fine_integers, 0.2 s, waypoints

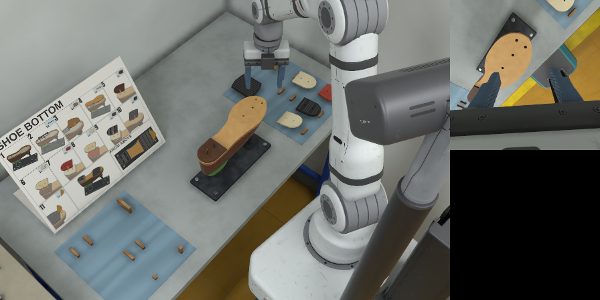R 468 -148 270, -9 9 -99, -63 -78 -1, 72. Base. Camera -173 576 1272, 44 -40 -80, -67 -74 1
46822,-14793,27043,-29095,10291,1790,7209,0,0,0

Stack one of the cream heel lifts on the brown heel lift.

46951,-18885,25219,-29930,7735,2282,7209,-7,0,0
